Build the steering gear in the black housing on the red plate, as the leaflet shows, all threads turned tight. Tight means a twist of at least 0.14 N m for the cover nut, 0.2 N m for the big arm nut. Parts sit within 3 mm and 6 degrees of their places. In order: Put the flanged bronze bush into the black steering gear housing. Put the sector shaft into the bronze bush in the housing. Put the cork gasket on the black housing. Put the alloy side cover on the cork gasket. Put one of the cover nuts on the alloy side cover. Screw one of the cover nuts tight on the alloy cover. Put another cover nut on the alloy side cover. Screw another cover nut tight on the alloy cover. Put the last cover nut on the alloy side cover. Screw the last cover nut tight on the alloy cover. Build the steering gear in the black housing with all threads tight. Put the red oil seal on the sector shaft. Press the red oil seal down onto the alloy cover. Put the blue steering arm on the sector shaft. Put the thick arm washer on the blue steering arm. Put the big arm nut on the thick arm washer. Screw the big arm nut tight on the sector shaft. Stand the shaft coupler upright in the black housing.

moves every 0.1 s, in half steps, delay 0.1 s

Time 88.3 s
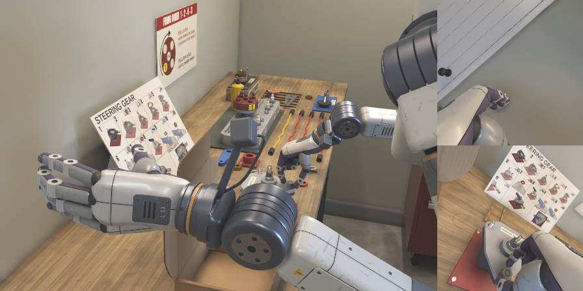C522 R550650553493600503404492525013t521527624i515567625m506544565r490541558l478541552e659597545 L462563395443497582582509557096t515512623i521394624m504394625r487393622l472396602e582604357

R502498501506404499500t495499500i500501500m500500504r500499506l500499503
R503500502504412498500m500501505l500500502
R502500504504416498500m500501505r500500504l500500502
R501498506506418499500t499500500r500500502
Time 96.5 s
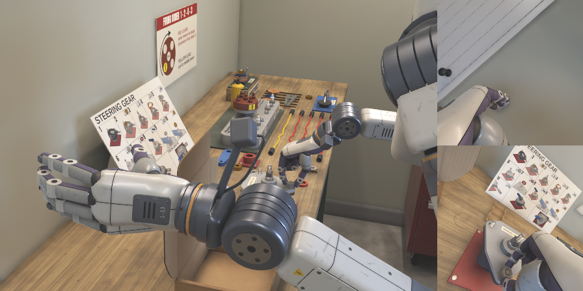C522 R550651554492600502415492552005t513533624i516561625m506545563r490542556l478542551e657608527 L462563395443497582582509557096t515512623i521394624m504394625r487393622l472396602e582604357

hold
hold
hold
R497498498503472500500t504519494i503483494
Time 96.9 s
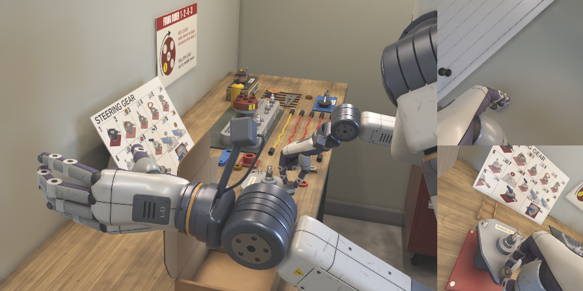C522 R551651554492600502418493556005t514533624i516561625m506545563r490542556l478542551e656610525 L462563395443497582582509557096t515512623i521394624m504394625r487393622l472396602e582604357

R497498498506444499500t501507498i501493498
R495498496507416497500t500499500i500501500
R495498496507404497500t500497500i500503500e501394652
R499500502507402497500t500496500i499505500
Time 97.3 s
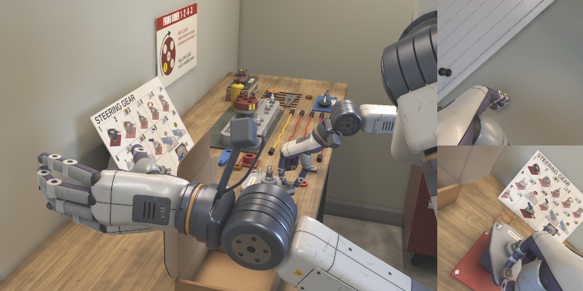C522 R550650553493600503401492508009t514529624i516562625m506545563r490542556l478542551e659595549 L462563395443497582582509557096t515512623i521394624m504394625r487393622l472396602e582604357

R500500503507404497500i500504500
R501502506504414498500i500502500
R502502504504424498500
R502500501503448500500m500499503r500499502l500499502
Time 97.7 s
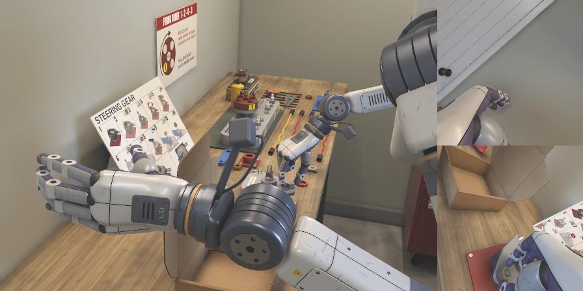C522 R550651554493600503414495450014t514527624i516566625m506545563r490542556l478542551e651580566 L462563395443497582582509557096t515512623i521394624m504394625r487393622l472396602e582604357

R501500498500476500500t501500500i500501500m500500506r500499504
Rr501497505l501498505
Rt501502500i499498500m500500509r500499508l501497507
R498500499500500500500t501504500i500496500l501498506
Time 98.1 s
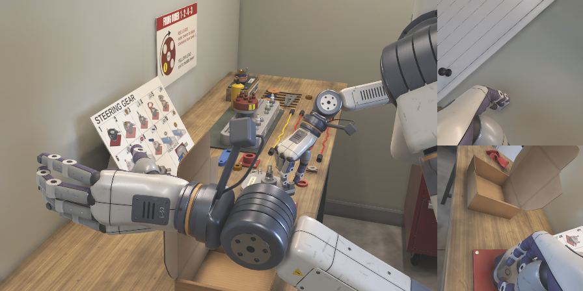C522 R550650553492600502419495441014t515527624i515567625m506544570r490540562l478540556e650580567 L462563395443497582582509557096t515512623i521394624m504394625r487393622l472396602e582604357

Rt500504500i500495500
Rt500504500i500495500
Rt500499500i500495500
Ri500495500
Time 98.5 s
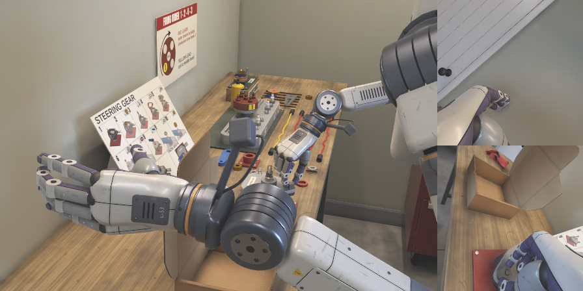C522 R550650553492600502419495441008t515530624i515562626m506544574r490540566l479539560e649580567 L462563395443497582582509557096t515512623i521394624m504394625r487393622l472396602e582604357

Rt500508498i501492498m500500499
Rt502520494i503482493m500500497r500500498l500500498
R502500501t503530488i505473486r500500497l501500497
R502500501500516500500t504530488i506472486m500500497
R502500501497540500500t504530488i506471486m500500497r500500497l501501497
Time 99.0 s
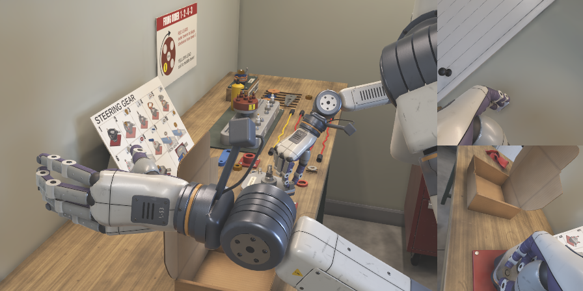C522 R550651553492600502419495442005t515532624i516559625m506544572r490540563l479539557e650580567 L462563395443497582582509557096t515512623i521394624m504394625r487393622l472396602e582604357

R502498501496552502500m500500497r500500497
R502500501496548502500m500500497l500500498
R500500500497542500500m500500497r500501497l500500498
R500500500497536500500
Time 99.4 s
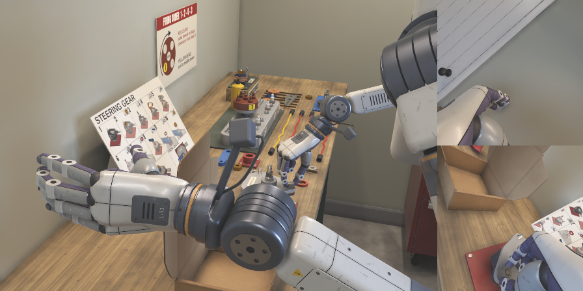C522 R550651554492600502405493471005t515532624i516560625m506544568r490540560l479540555e655581564 L462563395443497582582509557096t515512623i521394624m504394625r487393622l472396602e582604357

R500500500497530500500m500500497r500501497l500501498
R500500500499526502500
R500500500499524502500
R500500500499522502500m500500497r500501499l500501498
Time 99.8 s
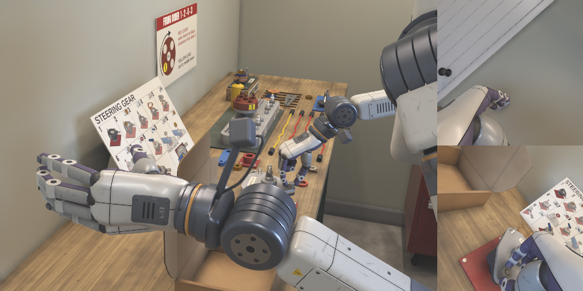C522 R550651554493600503401493492005t515532624i516559625m506545565r490541557l478541553e658586559 L462563395443497582582509557096t515512623i521394624m504394625r487393622l472396602e582604357

R500500500497520500500
R500500500498516499500
R500500500500516500500r500501499
R500500500500516500500
